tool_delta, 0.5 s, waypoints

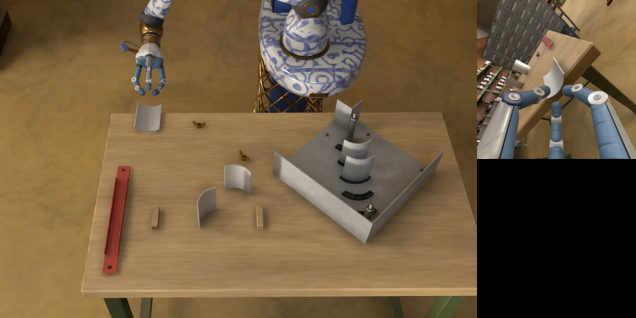R -266 1250 1247, 1 30 -95, -11 95 29, 24, tips 0 -20 147, 17 10 147, -18 10 147. Base. Camera 2141, 0 79 62, 100 -1 0

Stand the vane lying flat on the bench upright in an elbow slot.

R498521516535504497500t500500500i500500500 B500500500
